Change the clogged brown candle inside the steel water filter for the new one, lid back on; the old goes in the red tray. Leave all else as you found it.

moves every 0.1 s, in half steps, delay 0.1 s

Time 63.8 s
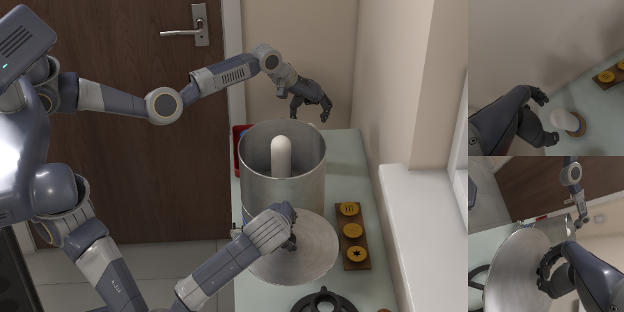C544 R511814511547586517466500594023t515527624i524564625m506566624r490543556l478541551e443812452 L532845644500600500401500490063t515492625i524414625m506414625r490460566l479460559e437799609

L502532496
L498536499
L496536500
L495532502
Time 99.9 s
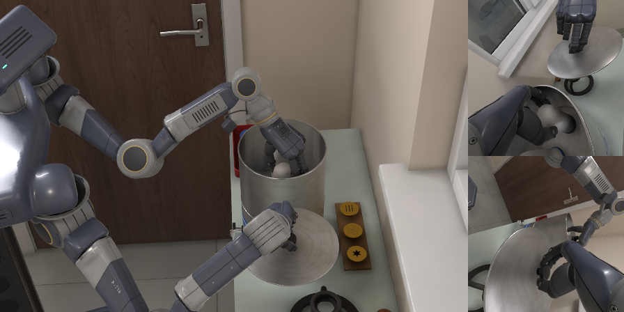C544 R511814511547587517466500594023t515527624i524564625m506566625r490543556l478541551e444812452 L511816564500600500424500565043t516482625i525424625m506425625r490460560l478460555e428799565

L497500501500474500500t500503500i500497500m500497500
L496500500500436500500t500507500i499494500m500493500r500500502l500500501
L496498500502410501500t499507500i499493500l501501502
L496496500502398501500t499504500i499496500m500496500r500501503l501501503e464514460
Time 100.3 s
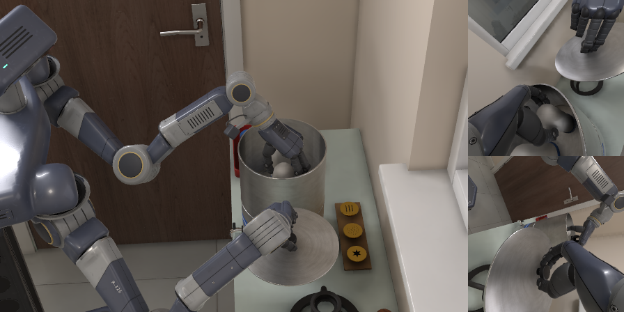C544 R511814511547587517466500594023t515527624i524564625m506566625r490543556l478541551e444812452 L511816564499600500404499529055t516488625i524418625m506419625r490460562l478460556e423804559

L497496501501394498500t499501500i500499500m500499500r500500502
L497498501501394498500i500501500r500500502l500500502
L499500502503394499500t500499500r500500502
L499498502503394499500t500499500l500500501
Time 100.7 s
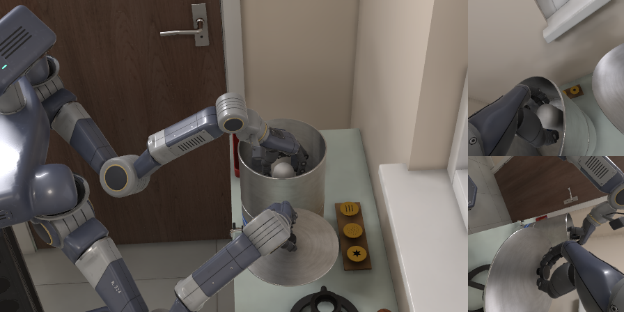C544 R511814511547587517466500594023t515527624i524564625m506566625r490543556l478541551e444812452 L511816564499600500412499452057t515489625i524417625m506418625r490460564l479461559e419802554

L496496503501400498500r500500502l500500501
L496496503501414498500
L496496503501432498500
L496496503501464498500
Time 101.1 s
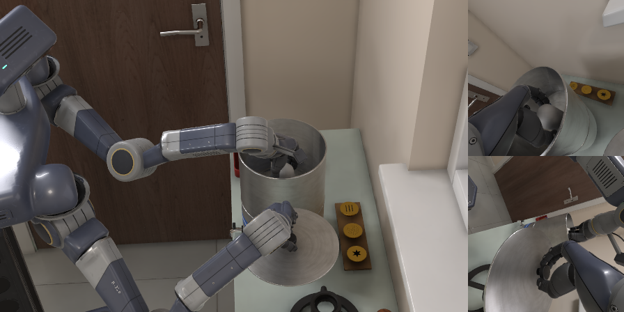C544 R511814511547586517466500594023t515527624i524564625m506566625r490543556l478541551e444812452 L511816564500600501459500409056t515489625i524418625m506418625r490460566l479461559e426789557

hold
hold
hold
hold
L496500503500506500500t500495500i500506500m500506500
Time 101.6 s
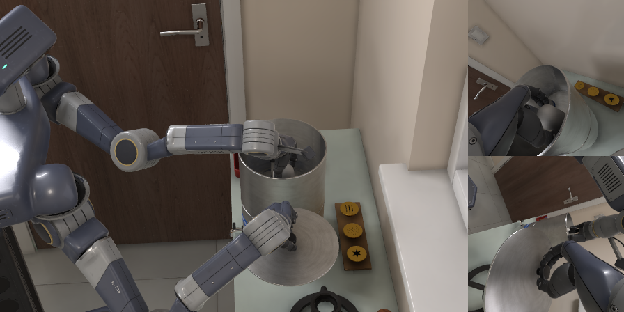C544 R511814511547586517466500594023t515527624i524564625m506566625r490543556l478541551e444812452 L511815564500600501463501407056t515489625i524418625m506418625r490460566l479461559e427787558

L496500503500514500500t500488500i500512500m500512500
L497500501498528499500i500512500m500512500
L496500500500540500500t500498500i500500499m500499500e478538482
L495502502500546500500t501487497i499503499m500502498r500499498l500500498
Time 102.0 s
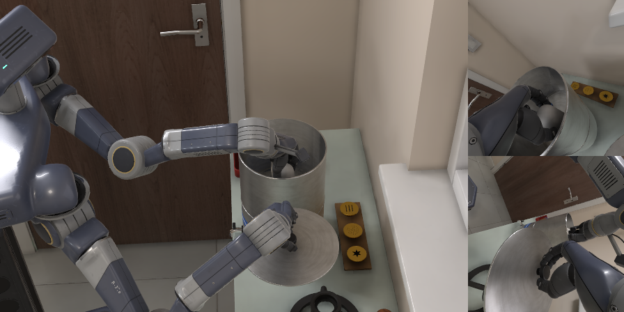C544 R511814511547587517466500594023t515527624i524564625m506566625r490543556l478541551e444812452 L511816564500600501445500416042t516484625i524426626m506426626r490460566l479461559e424794555

L496502503500548500500t502473492i498510497m500509496r500500497l501500497
L498502504500546500500t502466489i498516496m499515495
L498502504500542500500t502468490r500500497l501499497
L498500504500534500500t502465489i499520496m500517495r500500497
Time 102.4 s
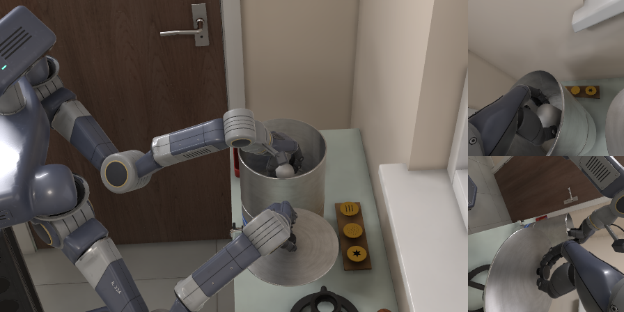C544 R511814511547586517466500594023t515527624i524564625m506566625r490543556l478541551e444812452 L511816564500600501420500440039t516480624i523426625m506426624r491460563l479461556e420801554

L498502504500524500500m500517495l500500498
L498502504500512500500r500500497l500500498
Lt502464488l500500498
hold
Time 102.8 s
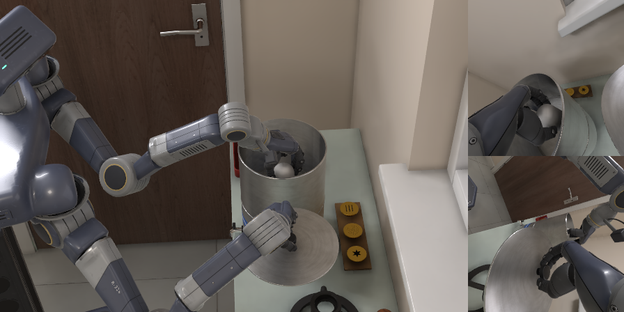C544 R511814511547586517466500594023t515527624i524564625m506566625r490543556l478541551e444812452 L511816564500600501414501449039t516481624i524427625m506427624r491460559l479460553e419803554

Lt501466489i498517496m500515495r499499498l500499498
L497502501499504502500
L497502501499528502500t501467490i498516496m500514496r500499498
L496502503500550500500t502468490r500499499l500499499e496510500
L496502503500538500500r500499499
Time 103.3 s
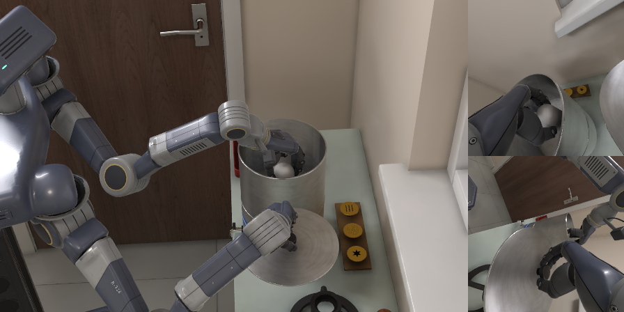C544 R511814511547587517466500594023t515527624i524564625m506566625r490543556l478541551e444812452 L511816564500600500407500462039t516481624i524427625m507427625r490459557l479459552e418804554

Lt501469491m499514496r500499499
hold
hold
L497502501499530502500
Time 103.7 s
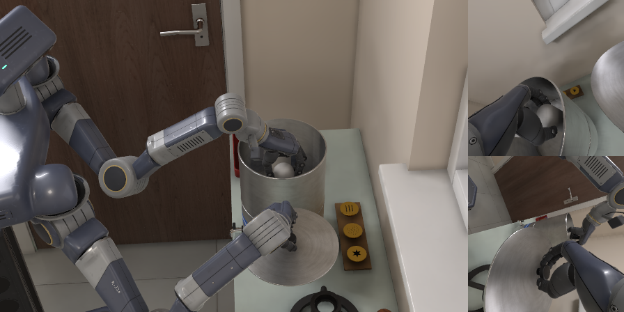C544 R511814511547586517466500594023t515527624i524564625m506566625r490543556l478541551e444812452 L511816564500600501404500473039t516481624i524427625m506427625r490458556l478459551e418804554

L497502501499554502500
L497502501500540500500
hold
Lt498470491i498515496m500512496r499499499
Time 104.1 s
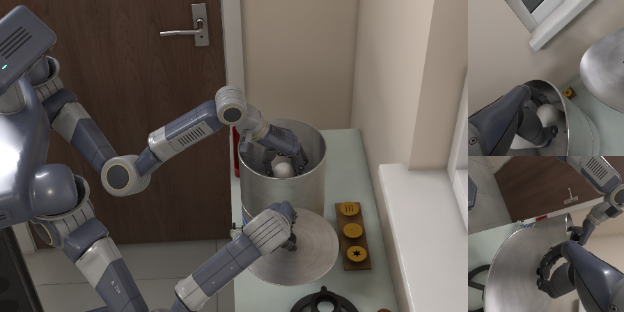C544 R511814512547587517466500594023t515527624i524564625m506566625r490543556l478541551e444812452 L511816564501600501400501498039t518481624i524427625m506428625r490458556l478459551e419805555

hold
L497502501499506502500
L497502501499530502500t497468490i499516496
L497502501499552502500
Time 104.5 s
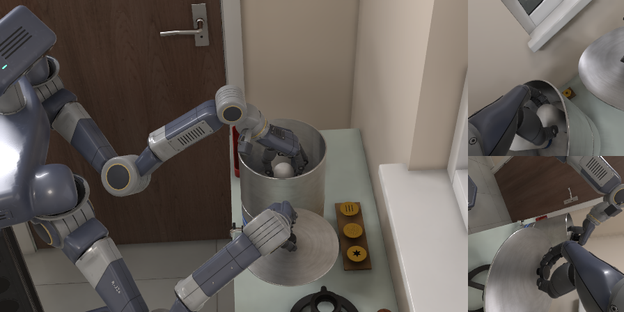C544 R511814511547586517466500594023t515527624i524564625m506566625r490543556l478541551e444812452 L511816564500600501400500503039t519481624i523426625m505428625r490457556l478458551e420804556

L496502498497540501500t494466489i500518496m501513496
Lt490466489i500519496
Lt486466488
L496502496
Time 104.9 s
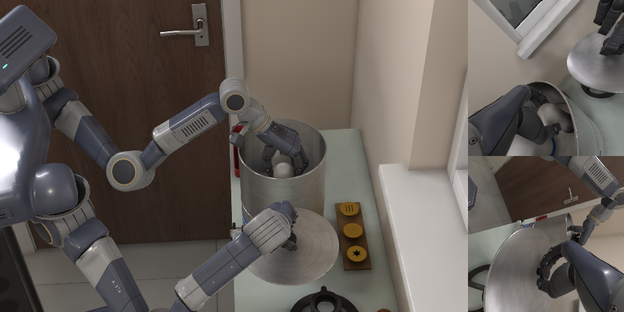C544 R511814512547587517466500594023t515527624i524564625m506566625r490543556l478541551e444812452 L511816565500600500403500523037t525480624i523426625m505430624r490457556l478458551e422804558

Lt484467489m501511496
hold
Lt483468489i500518496
hold
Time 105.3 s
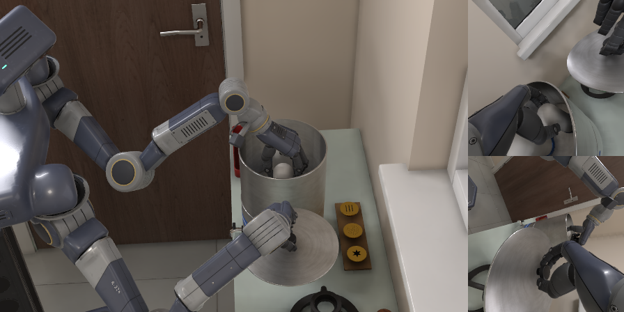C544 R511814511547586517466500594023t515527624i524564625m506566625r490543556l478541551e444812452 L511816564500600500403500523037t523480624i523426625m505430624r490457556l478458551e421804558

Lt489475493i500513497m501507497
Lt495492499i500504499m500503499
Lt500501500i499499500m500499500
Lt500502500i499498500m500498500
Lt500503500i500497500m500497500
Lt500503500i500496500m500496500
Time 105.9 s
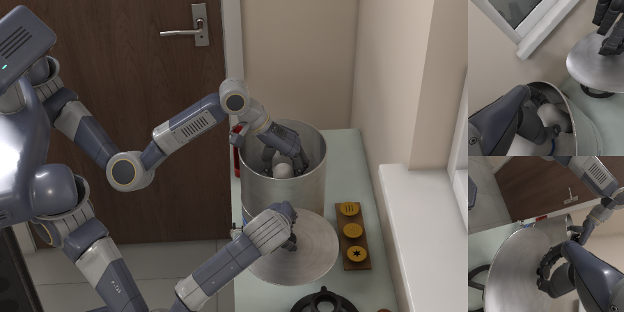C544 R511814511547587517466500594023t515527624i524564625m506566625r490543556l478541551e444812452 L511816564500600500403500524042t523483624i522424625m505427624r490457556l478458551e422804558

L497498501500502500500t496510500i501491500m501489501r500502504l500501504
Lt494507500i501495500r500501504l500501503
Lt494504500r500502507l501502506
Lt496500500l500500503
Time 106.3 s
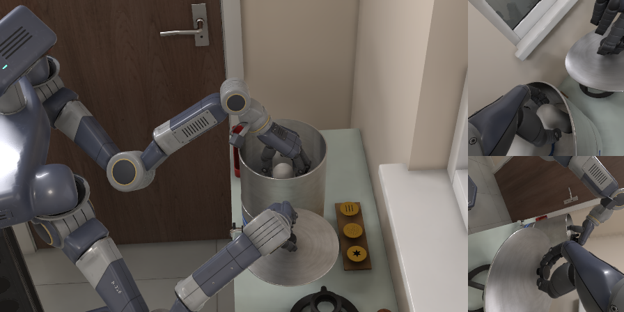C544 R511814511547587517466500594023t515527624i524564625m506566625r490543556l478541551e444812452 L511816564500600500403500525059t519491624i524416625m506417625r490459559l478460554e422804558

L496496500t497499500r500500504l500500503
L496478503500492500500r500500502l500500502
R496494503500502500500 L496458503500484500500r500500502
R496478507500504500500 L496442503500478500500e507464490
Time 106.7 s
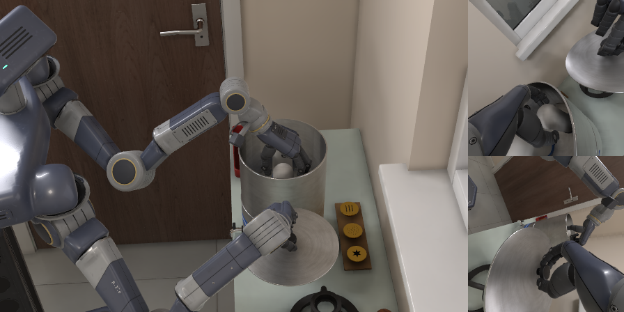C544 R511814511547587517466500594023t515527624i524564625m506566625r490543556l478541551e444812452 L511813564500600500402500521059t515490624i524417625m506416625r490460564l478460558e422802558

R496456512500506500500 L494434508501474498500r500500501l501500501e508460488
R496432521499512502500 L486436524500478496500r500500501
R497418532497514501500 L474448543502486492500
R498420553498512499500 L463466566503496486500l500501501
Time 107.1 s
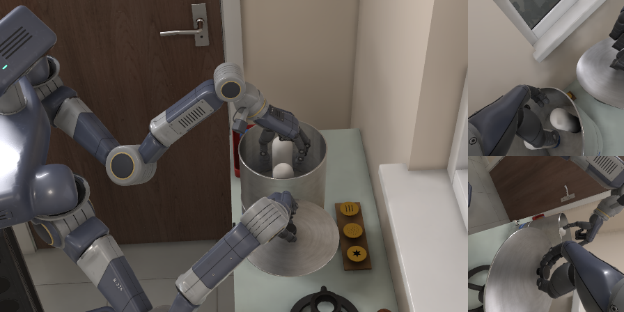C544 R511803514547587513473500596023t515527624i524564625m506566625r490543556l478541551e449804453 L509800567502600500400502505059t515490624i524417625m506416625r490460566l479460559e423796556

R497434572500510500500e542448523 L452486583503504481500
R497452588e542454532 L447492590503506481500
R496468594500500500500 L445494589503506481500
R495480596 L446496587503504481500
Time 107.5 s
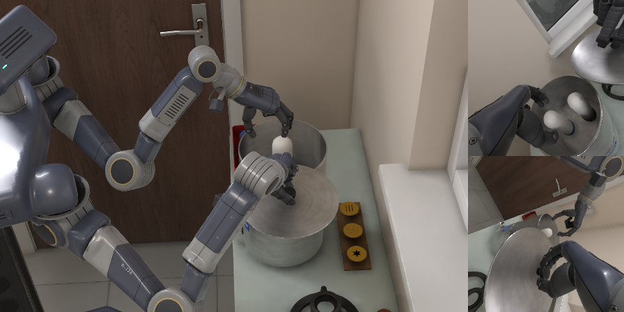C544 R511791530548587510478501598023t515527624i524564625m506566625r490543556l478541551e459794460 L500797585516599502401516507059t515490624i524417625m506416625r490460566l478461560e421805558

R496486598500496500500 L444496586503502481500e498526517
R495490600500494500500 L440496584504498482500e500520518
R495494600498494499500 L438496583504496482500e503520521
R494496598500496500500 L442498581502496483500
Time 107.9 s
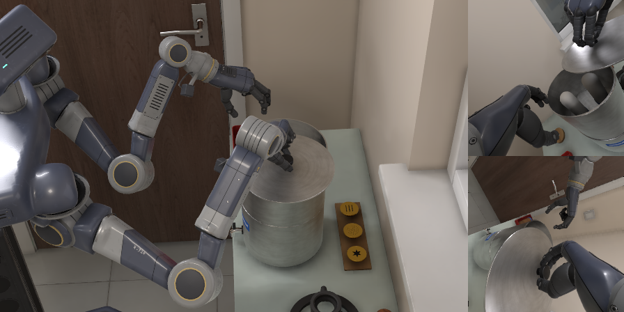C544 R511789552547588511475501597023t515527624i524564625m506566625r490543556l478541551e467789473 L488796604530595505405530508059t515490624i524417625m506416625r490460566l478461560e421810562

R495496596500496500500 L446498573502496483500
R494496584501494498500e518484558 L459498556502496487500
R494500566e512488544 L471498537502498492500
R496510540500498500500e506496528 L484498519
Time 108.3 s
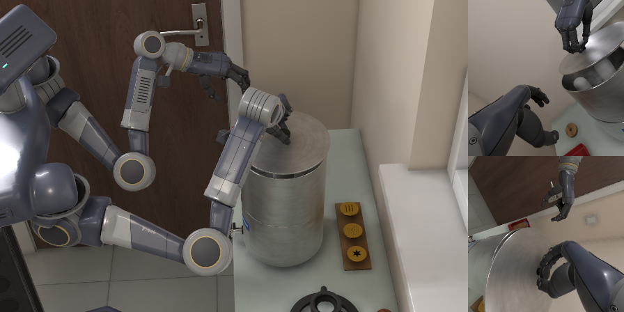C544 R510789572546588512471502596023t515527624i524564625m506566625r490543556l478541551e471785485 L479795618541591507409541505059t515490624i524417625m506416625r490460566l478461560e422813567

R496516521
L498498499
R497502501
hold
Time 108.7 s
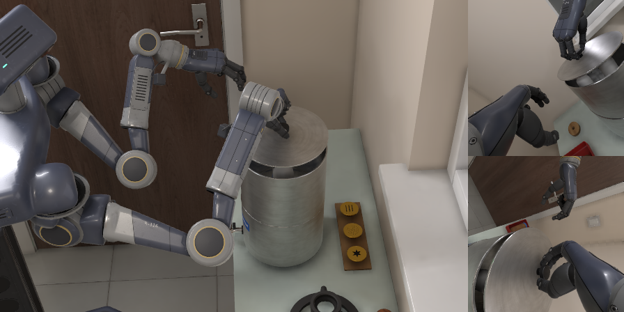C544 R510791576546588512471502596023t515527624i524564625m506566625r490543556l478541551e471786487 L478796619542591508409541506059t515490624i524417625m506416625r490460566l478461560e423813568

hold
R496510500
R496522498
R497526496503500499500
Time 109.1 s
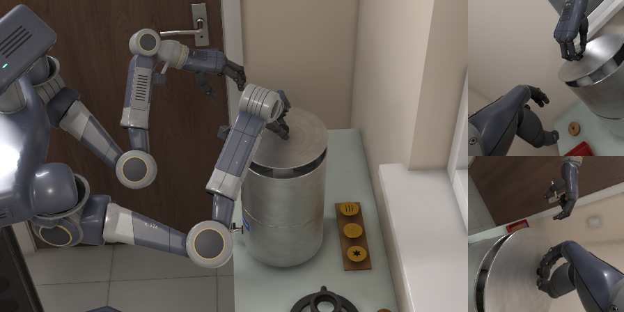C544 R510794576546588512471502596023t515527624i524564625m506566625r490543556l478541551e471788487 L478796619541591508409541506059t515490624i524417625m506416625r490460566l478461560e423813568

R496522498
R496518500
R497514501
R497512501
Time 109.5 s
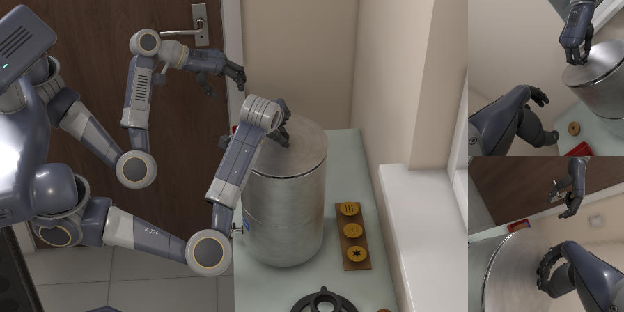C544 R510799576546588514471501596023t515527624i524564625m506566625r490543556l478541551e470792485 L478796619541591508409541506059t515490624i524417625m506416625r490460566l478461560e423813568

R496510500
R496506500
hold
hold
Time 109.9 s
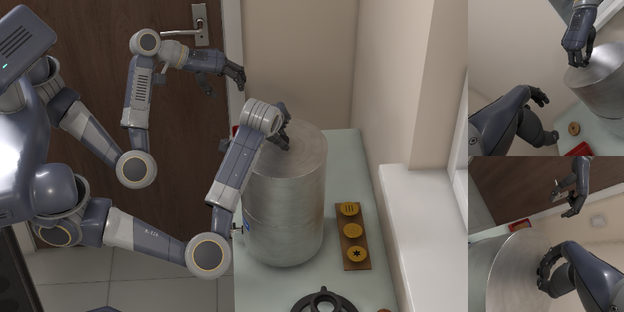C544 R510801576546588514471501596025t515526624i523564625m506567625r490543556l478541551e469793485 L478795619541591508409541506059t515490624i524417625m506416625r490460566l478461560e423813568

R497500501t500508498i499498500m500495498
Rt501500500i500500501m500499500
Rt500498500i500502500m500501500
Rt500498500i500503500m500503500
Rt500497500i500505500m500504500
Rt500493500i500510500m500508500r500499502l500499501
Rt500490500i501516500m500510500r500497503l501498505
Ri501516500r500498506l500499504
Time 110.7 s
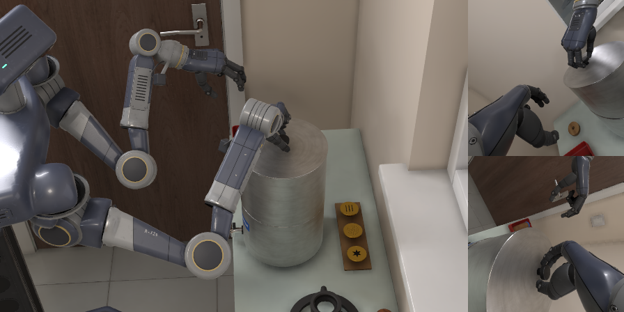C544 R510801575546588514471501596037t515520624i523571625m506573625r490542557l478541551e469793485 L478796619541591508409541506059t515490624i524417625m506416625r490460566l478461560e423813568

Rt500496500i500513500r500499504l500499503
Ri500508500l500500502
Rr500500502
Ri501501500r500500502l501500502
